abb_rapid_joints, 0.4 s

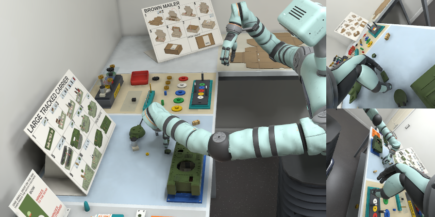R joints 27 70 33 119 154 -130 31, 392 -350 202, 0 0 -100, 53 85 0, 26, tips 12 20 104, 18 59 105, 4 59 106. L joints 90 20 -57 48 121 -79 -31, 625 -50 15, 0 0 -100, 0 100 0, 27, tips 13 -12 104, 13 -66 105, 5 -37 63. Torso joints 148. Base. Camera 384 1183 919, 17 -84 -52, -99 -14 -9
T_ROB_R: MoveAbsJ [26.8,70.0,33.3,119.4,153.9,-129.8,30.6], vmax, fine, tool0;
T_ROB_R: g_MoveTo 26.0;
T_ROB_R: Set_thumb [12.5,20.4,104.2];
T_ROB_R: Set_index [17.6,59.1,104.9];
T_ROB_R: Set_middle [3.8,58.9,105.6];
T_ROB_L: MoveAbsJ [89.7,20.1,-56.9,47.5,120.8,-79.2,-30.9], vmax, fine, tool0;
T_ROB_L: g_MoveTo 26.7;
T_ROB_L: Set_thumb [12.8,-12.0,104.4];
T_ROB_L: Set_index [12.9,-65.9,105.3];
T_ROB_L: Set_middle [5.2,-36.6,62.9];
Set_torso [147.9];
Set_base [0.0,0.0,0.0];

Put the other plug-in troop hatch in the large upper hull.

T_ROB_R: g_MoveTo 26.3;
T_ROB_R: Set_thumb [12.4,20.1,104.2];
T_ROB_R: Set_index [17.5,58.5,104.7];
T_ROB_R: Set_middle [3.8,59.4,104.8];
T_ROB_L: MoveAbsJ [89.6,20.0,-56.9,47.4,120.7,-79.1,-31.0], vmax, fine, tool0;
T_ROB_L: g_MoveTo 21.1;
T_ROB_L: Set_thumb [12.8,-17.0,104.4];
T_ROB_L: Set_index [12.9,-61.9,105.3];
T_ROB_L: Set_middle [4.4,-36.6,62.4];
